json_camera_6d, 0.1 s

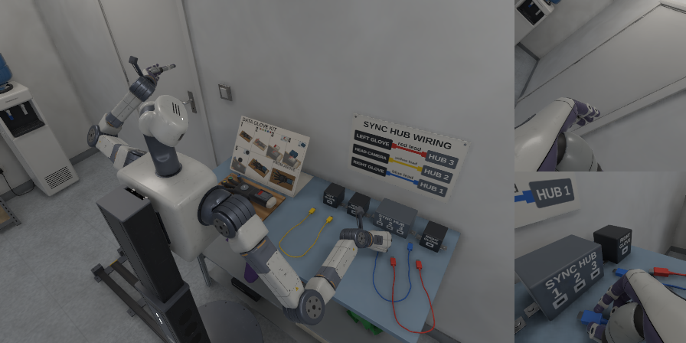R 490 262 1291, 25 18 95, 96 6 -27, 5, tips 15 31 124, 16 59 126, 7 44 69, -9 40 61, -21 40 55. L -394 -446 1359, 60 -56 57, 76 18 -63, 96, tips 15 12 123, 21 -106 124, 4 -106 125, -13 -107 122, -28 -104 102. Base. Camera 1068, -9 -78 -62
{"right": {"position": [0.490, 0.262, 1.291], "rotation": [0.101, -0.983, 0.155, 0.962, 0.057, -0.267], "gripper": 0.005, "thumb": [0.015, 0.031, 0.124], "index": [0.016, 0.059, 0.126], "middle": [0.007, 0.044, 0.069], "ring": [-0.009, 0.040, 0.061], "little": [-0.021, 0.040, 0.055]}, "left": {"position": [-0.394, -0.446, 1.359], "rotation": [-0.249, -0.810, -0.531, 0.759, 0.177, -0.626], "gripper": 0.096, "thumb": [0.015, 0.012, 0.123], "index": [0.021, -0.106, 0.124], "middle": [0.004, -0.106, 0.125], "ring": [-0.013, -0.107, 0.122], "little": [-0.028, -0.104, 0.102]}, "base": [0.000, 0.000, 0.000]}

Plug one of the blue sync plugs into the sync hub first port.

{"right": {"position": [0.485, 0.250, 1.283], "rotation": [0.208, -0.971, 0.121, 0.920, 0.152, -0.361], "gripper": 0.000, "thumb": [0.017, 0.051, 0.118], "index": [0.019, 0.039, 0.118], "middle": [0.006, 0.044, 0.067], "ring": [-0.009, 0.040, 0.058], "little": [-0.021, 0.040, 0.054]}, "left": {"position": [-0.395, -0.446, 1.359], "rotation": [-0.249, -0.810, -0.531, 0.759, 0.177, -0.626], "gripper": 0.096, "thumb": [0.015, 0.012, 0.123], "index": [0.021, -0.106, 0.124], "middle": [0.004, -0.106, 0.125], "ring": [-0.013, -0.107, 0.122], "little": [-0.028, -0.104, 0.102]}, "base": [0.000, 0.000, 0.000]}
